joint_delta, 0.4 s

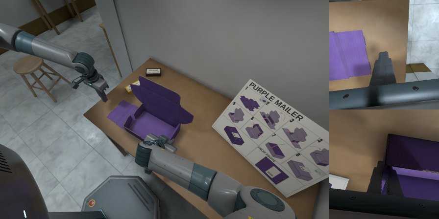R joints 57 20 -116 110 8 -77 103, 498 -16 835, 58 13 -80, -23 97 -2, 9. L joints 37 69 -76 115 56 -66 66, 401 410 857, 0 0 -100, -25 97 0, 0. Torso joints 897. Base. Camera 293 -213 1568, 35 40 -84, 72 -69 -3

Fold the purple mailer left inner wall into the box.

R499495499491506498497498 L485476493453489527476540 B500500500
